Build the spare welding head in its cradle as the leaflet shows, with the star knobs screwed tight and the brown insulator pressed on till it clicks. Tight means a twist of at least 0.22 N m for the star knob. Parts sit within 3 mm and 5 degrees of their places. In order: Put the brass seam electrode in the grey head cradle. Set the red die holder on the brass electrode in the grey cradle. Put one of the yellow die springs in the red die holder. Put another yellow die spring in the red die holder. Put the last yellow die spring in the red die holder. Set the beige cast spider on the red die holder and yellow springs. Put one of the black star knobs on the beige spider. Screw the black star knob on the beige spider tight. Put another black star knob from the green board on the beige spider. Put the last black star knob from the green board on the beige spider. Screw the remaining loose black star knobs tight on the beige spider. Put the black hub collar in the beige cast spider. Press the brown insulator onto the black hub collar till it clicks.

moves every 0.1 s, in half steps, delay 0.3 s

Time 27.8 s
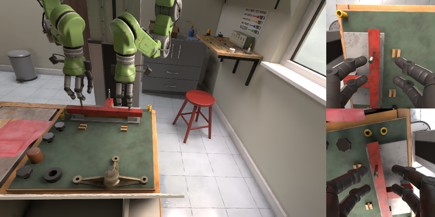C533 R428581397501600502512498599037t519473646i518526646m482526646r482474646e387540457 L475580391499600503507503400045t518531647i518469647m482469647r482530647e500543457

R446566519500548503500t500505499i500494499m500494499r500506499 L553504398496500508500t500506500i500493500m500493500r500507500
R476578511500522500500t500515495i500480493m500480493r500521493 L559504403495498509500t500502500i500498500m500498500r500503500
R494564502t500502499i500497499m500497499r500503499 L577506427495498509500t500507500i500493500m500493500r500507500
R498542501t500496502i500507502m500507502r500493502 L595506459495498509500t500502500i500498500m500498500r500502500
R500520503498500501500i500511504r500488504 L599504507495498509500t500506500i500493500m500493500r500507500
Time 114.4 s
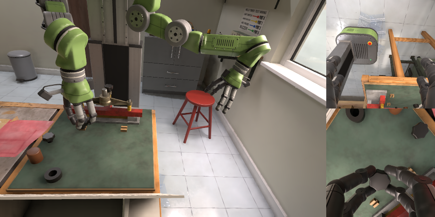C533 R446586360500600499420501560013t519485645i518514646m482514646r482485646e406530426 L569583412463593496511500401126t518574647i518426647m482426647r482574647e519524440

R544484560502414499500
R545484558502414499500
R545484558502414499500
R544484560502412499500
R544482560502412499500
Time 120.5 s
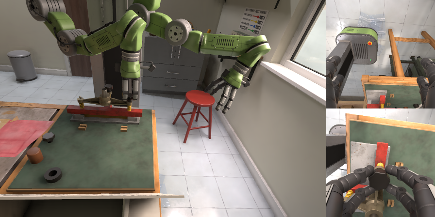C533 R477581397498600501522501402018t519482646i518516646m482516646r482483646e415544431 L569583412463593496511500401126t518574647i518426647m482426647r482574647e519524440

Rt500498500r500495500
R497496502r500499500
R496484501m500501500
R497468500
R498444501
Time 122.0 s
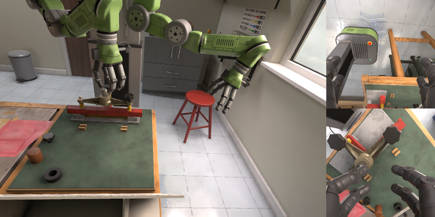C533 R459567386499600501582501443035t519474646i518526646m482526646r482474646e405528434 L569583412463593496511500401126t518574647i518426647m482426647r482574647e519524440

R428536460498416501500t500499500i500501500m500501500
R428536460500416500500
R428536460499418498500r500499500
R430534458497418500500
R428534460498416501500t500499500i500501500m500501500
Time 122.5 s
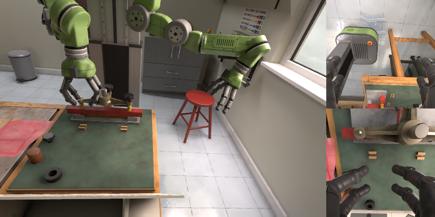C533 R439577375500600501598500519037t519474646i518527646m482527646r482473646e400529438 L569583412463593496511500401126t518574647i518426647m482426647r482574647e519524440

R428534460498416501500
R431536460496420501500
R444548467496434501500
R459558476498450501500
R477548487498474501500
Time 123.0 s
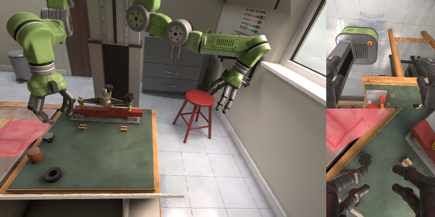C533 R420587363501600501555499584039t519472646i518528646m482528646r482473646e399528437 L569583412463593496511500401126t518574647i518426647m482426647r482574647e519524440

R493534498
R498518501
hold
hold
hold
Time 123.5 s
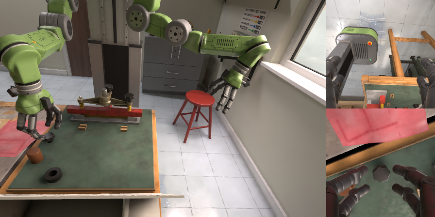C533 R413599359500600500527500596039t519472646i518528646m482528646r482473646e399532434 L569583412463593496511500401126t518574647i518426647m482426647r482574647e519524440

R500504503500498500500
R501510502
R503518500
R502524503497500500500
R500522503
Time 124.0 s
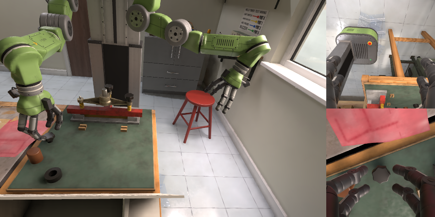C533 R413600359500600500527500596039t519472646i518528646m482528646r482473646e399532434 L569583412463593496511500401126t518574647i518426647m482426647r482574647e519524440

R500516503
R498508501
Re500514500 Le500498500
hold
Rt500501500i500497500m500498500r500502500
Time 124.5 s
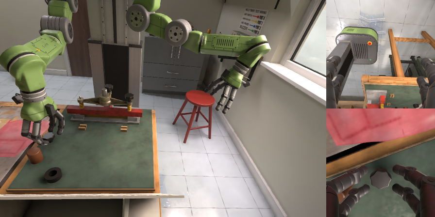C533 R414605359500600499527501596039t519472646i518528646m482528646r482473646e399535435 L569583412463593496511500401126t518574647i518426647m482426647r482574647e519524440

Rt500507500i500492500m500492500r500508500
Rt500511500i500488500m500488500r500511500
Rt500511500i500488500m500488500r500511500
Rt500500501i500498500m500498500r500501500
Rt500503499i500493498m500493498r500507498
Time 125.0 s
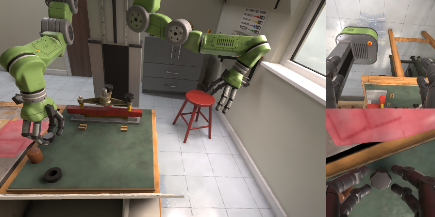C533 R414606359500600499527501596031t519476646i518523647m482524646r482477646e399536435 L569583412463593496511500401126t518574647i518426647m482426647r482574647e519524440

R498500501t500507497i500488495m500489495r500512496
Rt500507498i500490497m500490497r500510497
Ri500492497m500494498
Ri500491497
Rm500498499
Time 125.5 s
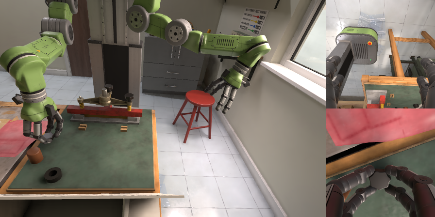C533 R414606359500600499527501596015t519484646i518515646m482513645r482486645e399536435 L569583412463593496511500401126t518574647i518426647m482426647r482574647e519524440

hold
hold
R500484503500496500500
R502470506500488500500
R506466518500466500500
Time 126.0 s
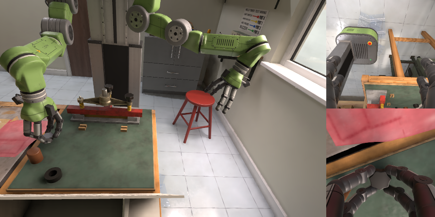C533 R414606359500600499527501596014t519484646i518515646m482512645r482486645e399536435 L569583412463593496511500401126t518574647i518426647m482426647r482574647e519524440

R512466531501442502500
R515464539501426502500t499505498i500490496
R516464543500418500500t499506497i500488495m500495498r500508496
R517466545500414500500t499507497i500487494m500494498r500510496
R516466543500414500500i500486494m500493498
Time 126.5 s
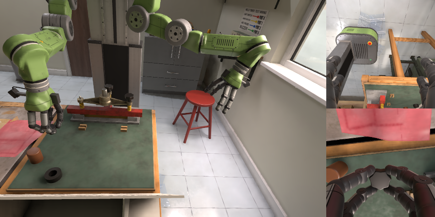C533 R416598363500600499494501600014t519484646i518515646m482512645r482487645e399533438 L569583412463593496511500401126t518574647i518426647m482426647r482574647e519524440

R516466543502414499500i500487495
R518466542503414500500
R518466542501414502500
R518464542500414500500
R517464545500414500500
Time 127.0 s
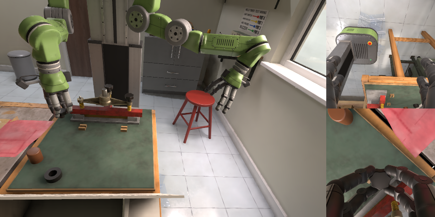C533 R421588375501600499423501564014t519484645i518514646m482512645r482487645e396528448 L569583412463593496511500401126t518574647i518426647m482426647r482574647e519524440

R517466545503414500500
R516466543503414500500
R518468542500416500500
R517474538500420500500
R513484533503430500500
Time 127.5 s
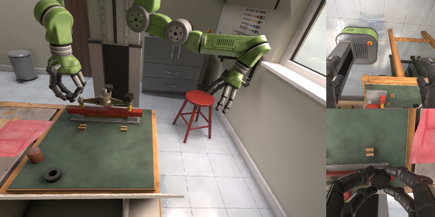C533 R426578387501600499401501487014t519484645i518514646m482512645r482487645e391531454 L569583412463593496511500401126t518574647i518426647m482426647r482574647e519524440

R507504522503458500500
R503522508
R500518500502498499500t500506498i500489496m500496499r500507498
R498506501t500504498i500492496m500498499r500505498
R498500501500500500500
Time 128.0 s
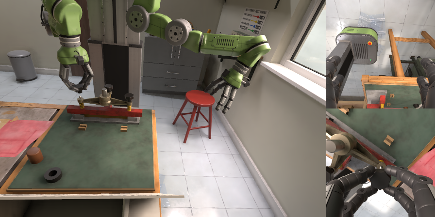C533 R429575395501600499425500434014t519484645i518514646m482512645r482487645e387534456 L569583412463593496511500401126t518574647i518426647m482426647r482574647e519524440

R498500501i500490496
hold
hold
R496500498501502502500
R495502496502504503500
R496504498
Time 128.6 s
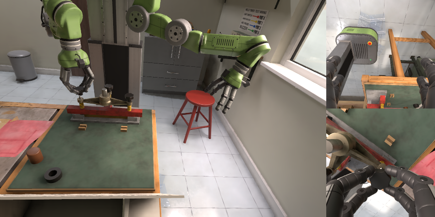C533 R429577395501600500425501434014t519484645i518515645m482512645r482487645e387535457 L569583412463593496511500401126t518574647i518426647m482426647r482574647e519524440

R500506500
R498508501
R498508501
R498510501
R498512501
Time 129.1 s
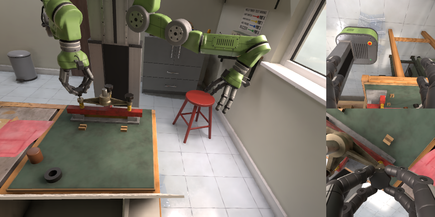C533 R429578394500600501424501436014t519484645i518515645m482512645r482487645e388535456 L569583412463593496511500401126t518574647i518426647m482426647r482574647e519524440

hold
hold
R498502501500548500500t499506498i500488495m500496499r500507497 L490498490499504498500t500499500i500501500m500501500r500499500
R498502501502598499500t499505499i500489496m500497500r500506498 L478496474498508497500t500497500i500503500m500503500r500497500
R498500501502616499500t500506498m500496499r500507498 L461496457495514496500t500497501i500505502m500505502r500495502
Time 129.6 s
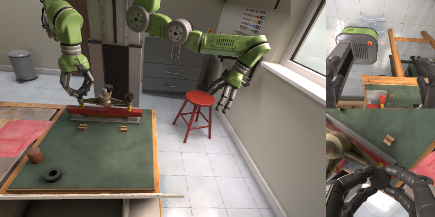C533 R429580394500600501424500435014t519484645i518515645m482512645r482487645e388536456 L569583412463593496511500401126t518574647i518426647m482426647r482574647e519524440

R498500501500618500500t500507497i500488495m500494498r500508497 L446494438492522496500t500490503i500514504m500514504r500486504
R500502500500616500500t500508497i500487495m500493498r500509496 L437492425491526495500t500496500i500504500m500504500r500496500
R500502500500616500500 L428492417489528493500i500500498m500500498r500500498
R500500500502616499500m500494498 L426494415489528493500t500501498i500497497m500497497r500503497
R500500500502618499500e498500501 L427494413489528493500t500498499i500501499m500501499r500499499
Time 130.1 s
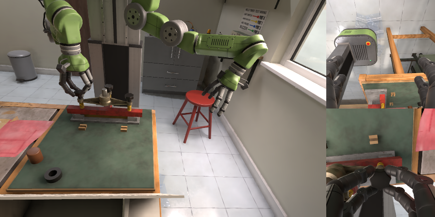C533 R429580395501600501401501511014t519484645i518514645m482512645r482487645e388541455 L561582402465594496500496400121t518569648i518432649m482432649r482568649e514525439

R500502500500618500500e496492505 L428492414489530493500t500496499i500504499m500504499r500496499
R500502500500618500500 L428492414489530493500t500495500i500504500m500504500r500496500
R497500500500616500500e498504501 L428492414491528495500t500496500i500504500m500504500r500496500
R497500500500616500500 L427492413492528493500t500494500i500505500m500505500r500495500
R497502500499618498500e498498501 L427492413492530493500t500493500
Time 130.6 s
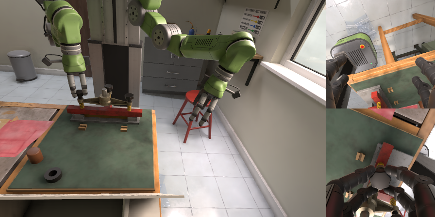C533 R429580395502600499466501594014t519485645i518515645m482512645r482488645e388544455 L542580379471596498471489405112t518565647i518436647m482436647r482564647e507529436

R497502500499616498500e498494501 L428492414491530495500t500496500i500505500m500505500r500495500
R497500500500616500500e502496499 L427492413489530493500t500494500i500505500m500505500r500495500
R497500500502618499500e500498497 L425492414491530492500t500493500i500507500m500507500r500493500
R497502500500618497500 L422490419492534493500t500492500i500505500m500505500r500495500
R496500501499618498500e500498500 L417488433491538492500t500494500i500507500m500507500r500493500
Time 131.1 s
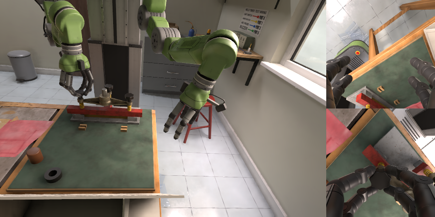C533 R429580394500600498569501572014t519485645i518515645m482512645r482488645e388545455 L522579355477597499445486418097t518556647i518443647m482443647r482557647e506531425

R497500502500618500500e500488500 L413486479490546490500t500495500i500510500m500510500r500490500e469512486
R498502501500618500500e502494499 L415484531491550489500t500495500i500512500m500512500r500488500e465522530
R497500502500616500500e503500498 L434488574493544491500t500494500i500505500m500505500r500495500
R497500502500616500500e502498499 L454486597497538492500t500494500i500505500m500505500r500495500e488504547
R497502502500616500500e501498502 L467490607499532493500i500505500m500505500r500495500
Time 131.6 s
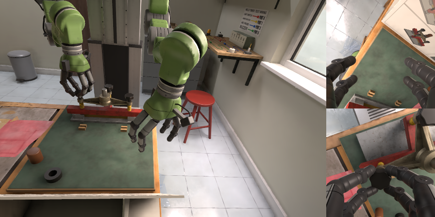C533 R429580394499600499595501468014t519485645i518515645m482512645r482488644e388544454 L501577337485599499418488443077t518546647i518453647m482453647r482547647e501530413

R498502501500616500500t499505498i500490496m500495498r500506498e501500502 L468492609498530494500t500494500i500508500m500508500r500492500e496508556
R497500502500616500500t500502499i500497499m500498499r500502499 L468492609501532494500i500505500m500505500r500495500e501496598
R497500502500610500500t500499500i500501500m500501500r500499500 L468494609499532493500t500493500i500505500m500505500r500495500e507488603
R498502501500568500500t500499500i500501500m500501500r500499500 L468492609501530494500i500505500m500505500r500495500e514492593
Rt500498500i500502500m500502500r500498500 L470492607504530495500t500495500i500505500m500505500r500495500e522494584
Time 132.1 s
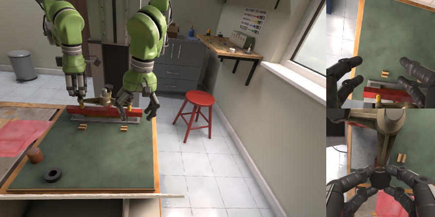C533 R429580394499600501514501401014t519485645i518515645m482512645r482488644e389543454 L487573362493600499403494476058t518538647i518463647m482463647r482537647e496535435

Rt500498500i500502500m500503500r500497500 L472498598504528495500t500495500i500505500m500505500r500495500
R501500502498500501500t500494500i500506500m500509500r500492500 L476506582504524495500t500495500i500505500m500505500r500495500
Rt499492501i500508501m500510502r500489502 L485518549503514498500t500497499i500504499m500504499r500496499
R500500500t499495501i500508501 L496528518t500490497i500514496m500514496r500486496
Ri500504501m500505501 L500520503t500498500i500503500m500503500r500497500
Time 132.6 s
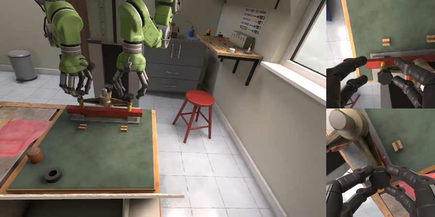C533 R429580394499600501463501407020t519482645i518517645m482514645r482486644e389545453 L479572391499600499400499505042t518529647i518470647m482470647r482530647e501534461

Ri500501500 Lt500494499i500509498m500509498r500491498
L500502500502500499500t500504502i500495502m500495502r500505502
hold
Lt500504501
hold
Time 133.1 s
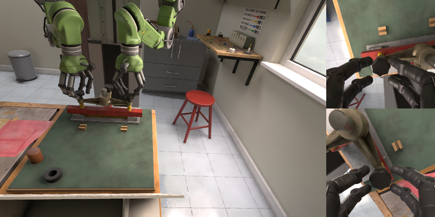C533 R429581394499600501462500407034t518475646i518525647m482524646r482475646e389545453 L477576397500600500401500511026t518522646i518480645m482480645r482520645e504535466

hold
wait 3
R502500499500452500500 L500504500500456500500
R503500500500404500500 L500510500500412500500
R501500502500388500500e493476508 L500512500498396501500
R500500500500388500500 L501510502498396501500
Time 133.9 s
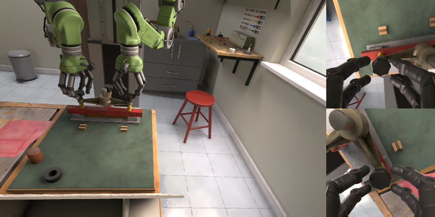C533 R429581394499600501462500407034t518475646i518525646m482525646r482475646e389545453 L477576397501600500401501511033t518525647i518475647m482475647r482525647e504535466

R500500500500388500500 L500510503500396500500
R501500502500388500500 L498512501500394500500e500516497
R501500502500388500500e496490505 L498512501500396500500e500508500
R500500500500386500500 L500510500500396500500e501508502
R500500500500388500500e498500504 L500506500500396500500e500504500
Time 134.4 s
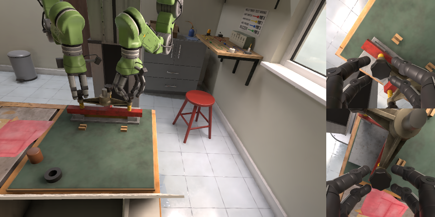C533 R429581394498600500558501419034t518475646i518525646m482525646r482475646e388540455 L477579398500600500432500427033t518525647i518475647m482475647r482525647e503543465

R500500500500388500500e500504500 L500502500500394500500
R500500500500388500500e498502501 L500500503500396500500e501502502
R500498500500386500500e500500500 L500498500500396500500e501494504
R500498500500386500500e500500500 L501500502501396502500
R500500500500388500500e500504500 L500500500501396502500e500502500
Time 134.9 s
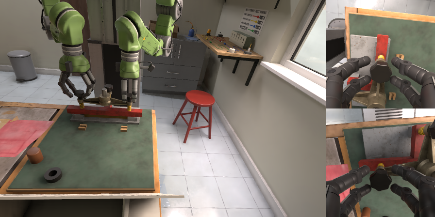C533 R429581394500600499599501513034t518475646i518525646m482525646r482475646e387538456 L477581398500600500525500403033t518525647i518475647m482475647r482525647e503545465

R500500500498388501500 L500500500500396500500e501496502
R500500500498388501500e500496500 L498500501500396500500e501498502
R500502503500386503500e502506499 L500500500500396500500e501500502
R500500500500386503500e502506496 L501500502500396500500e501500502
R500498500500388500500e502498499 L500500500500394500500e501500502
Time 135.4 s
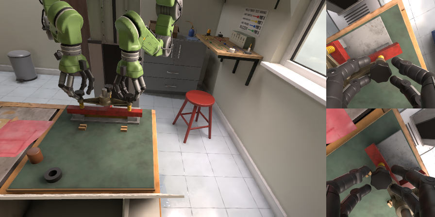C533 R429581394501600499535501594034t518475646i518525646m482525646r482475646e387537456 L477581398500600499595500468033t518525647i518475647m482475647r482525647e503545465

R500498500500388500500e500498500 L500500500498394501500e500500500
R500500500500386500500e500500500 L500500500498396501500e501500502
R500500500498386501500e500500500 L498500501500396500500e500498500
R500500500498388501500e500498500 L498498501501396502500
R501500502500388500500t500502500i500498500m500498500r500502500e500498500 L500498500498396501500t500497500i500503500m500503500r500497500e500502500
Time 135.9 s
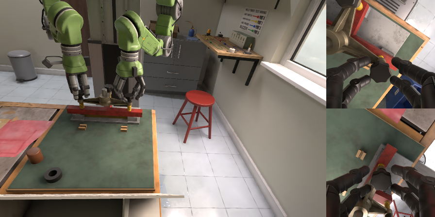C533 R429581394501600500434501575034t518475646i518525646m482525646r482475646e388538456 L477581398500600499577500563033t518525647i518475647m482475647r482525647e503545465

R500500503500388500500t500508500i500492500m500492500r500508500e500500500 L500500500498396501500t500492500i500508500m500508500r500492500
R500498500498394501500t500511500i500489500m500489500r500511500 L501500502500404500500t500496500i500503500m500503500r500497500e499506498
R500500500498434501500t500505499i500492498m500491498r500509498e498492501 L501500502500440500500t500493498i500511497m500511497r500489497
R500498500500478500500t500513495i500480492m500479492r500520492 L500498500500478500500t500498500i500502500m500502500r500498500
Rt500517491i500473486m500473486r500526486 Lt500496500i500504500r500496500
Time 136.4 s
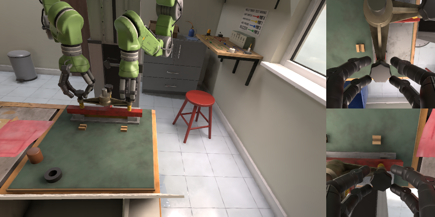C533 R429581394500600500403500477029t518478646i518523646m482523646r482477646e387538456 L477581398500600499489501599027t518521647i518478647m482478647r482522647e503546465

Rt500519490i500471484m500470484r500528485 Lt500497501i500498501m500498501r500503501
R503498500500508500500t500517491i500473486m500472485r500526486 L501500502500510500500t500495498i500509497m500510497r500492497
R503496500500550500500t499518491i500471485m500471484r500528485 L501502502500550500500t500488494i500520491m500521491r500481492
R503496500499594498500i500470484m500470484 L500502500500592500500t500486493i500524489m500523489r500478490
R502496499499612498500t499519490m500470483r500528484 L498500501500612500500t500486493i500524488m500522489e505476509
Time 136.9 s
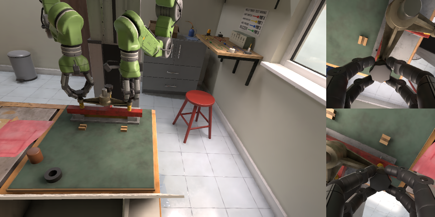C533 R429581394500600500414500450012t519487644i518515645m482514645r482487645e387536456 L477581398501600499463501593017t518516647i518483647m482482647r482516646e503546465

R502496499500618500500 L500498503500618500500t499485493i500526488m500523489r500479490
R502496499500620500500 L500498503500618500500t499483491i500528485m500525487r500477488
R502496499499618498500 L500498503500616500500t499483492
R502496499499618498500 L500498503500616500500m500524488r500478489
R502496499500618500500e504504495 L500498503500616500500i500528486e501494502
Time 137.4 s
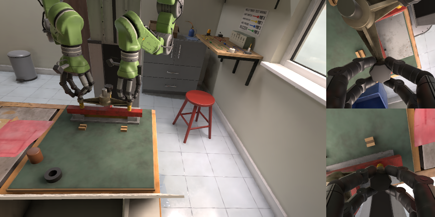C533 R429581394500600500404500527011t519487644i518514645m482514645r482488644e388541455 L477581398500600499542501591012t519513645i518485645m482486645r482512644e504542466

R502496499500618500500e502494499 L500498503499616498500e500506500
R502496499500618500500t500518491i500471484m500471484r500527485e502494499 L500498503499616498500e501506502
R500496500500618500500e502498499 L500498503502616499500e500504500
R500496500499618498500e502504499 L501498502502616499500
R499496498499618498500e500502500 L501498502500616500500t499484492i500527487m500523489e501494502
